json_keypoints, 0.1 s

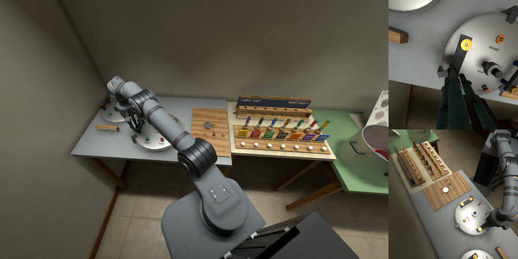R 709 164 110, 0 0 -100, 49 -87 0, 33. Base. Head -28 51. Camera 7 133 834, 55 -30 -78, -47 -88 0
{"arm": {"points": [708.6, 164.6, 230.5, 696.0, 187.7, 110.4, 721.9, 141.1, 110.5]}, "base": [0.0, 0.0, 0.000], "head": [-0.490, 0.893]}

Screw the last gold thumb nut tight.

{"arm": {"points": [708.1, 163.6, 230.4, 695.7, 175.8, 110.4, 721.2, 151.2, 110.5]}}
